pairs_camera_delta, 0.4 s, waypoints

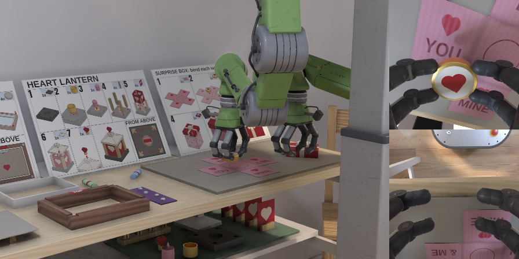R 282 71 1814, 1 98 19, -76 13 -63, 46, tips 18 -31 131, 18 31 130, -18 31 130, -18 -31 130. L 100 82 1843, 0 98 20, 54 -16 83, 33, tips 19 25 130, 18 -24 130, -18 -24 130, -18 25 131. Base. Camera 504, 0 -98 -20

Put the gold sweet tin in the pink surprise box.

R: position x=+0 y=+0 z=+0 grip=-1 thumb thumb_x=+0 thumb_y=+0 thumb_z=+0 index index_x=+0 index_y=-1 index_z=+0 middle middle_x=+0 middle_y=-1 middle_z=+0 ring ring_x=+0 ring_y=+1 ring_z=+0 | L: position x=+24 y=-6 z=+56 rotation rx=+0.2 ry=+27.9 rz=+5.6 grip=-14 thumb thumb_x=+0 thumb_y=-5 thumb_z=-2 index index_x=+0 index_y=+8 index_z=-3 middle middle_x=+0 middle_y=+9 middle_z=-3 ring ring_x=+0 ring_y=-9 ring_z=-3 | base forward=+1 left=+1 turn_left=+0.0
